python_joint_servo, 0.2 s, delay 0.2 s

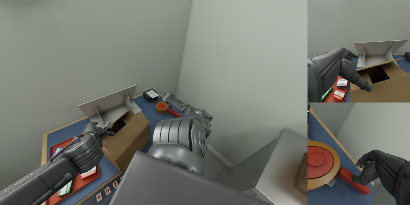R joints -31 49 37 71 17 -72 83, 165 -756 936, -6 -3 -100, -37 -93 5, 31, tips 13 20 103, 18 62 105, 4 65 105, -10 64 102, -23 66 92. L joints 82 -5 -95 107 27 -72 124, 385 -256 1178, 2 -60 -80, -98 14 -14, 61, tips 13 11 103, 13 -89 104, 5 -36 62, -8 -34 56, -18 -33 50. Torso joints 894. Base. Head -69 41. Camera 83 -82 1572, 27 -70 -66, -93 -36 0
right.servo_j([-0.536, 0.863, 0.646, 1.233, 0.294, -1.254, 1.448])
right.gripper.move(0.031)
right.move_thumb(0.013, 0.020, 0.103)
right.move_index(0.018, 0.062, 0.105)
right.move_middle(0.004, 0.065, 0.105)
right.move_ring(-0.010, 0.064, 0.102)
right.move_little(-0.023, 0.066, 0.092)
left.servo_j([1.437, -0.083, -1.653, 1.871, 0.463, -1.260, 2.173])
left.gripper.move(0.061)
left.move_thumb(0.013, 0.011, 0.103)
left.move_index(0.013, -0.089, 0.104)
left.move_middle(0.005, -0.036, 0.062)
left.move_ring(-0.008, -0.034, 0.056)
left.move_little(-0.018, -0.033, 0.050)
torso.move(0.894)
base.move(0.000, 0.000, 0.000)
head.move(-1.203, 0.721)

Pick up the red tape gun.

right.servo_j([-0.402, 0.910, 0.546, 1.107, 0.334, -1.280, 1.405])
right.gripper.move(0.036)
right.move_thumb(0.012, 0.015, 0.104)
right.move_index(0.018, 0.064, 0.105)
right.move_middle(0.003, 0.064, 0.105)
right.move_ring(-0.010, 0.065, 0.102)
left.servo_j([1.438, -0.083, -1.653, 1.875, 0.462, -1.262, 2.174])
left.move_index(0.012, -0.089, 0.104)
left.move_middle(0.005, -0.036, 0.063)
left.move_little(-0.018, -0.033, 0.049)
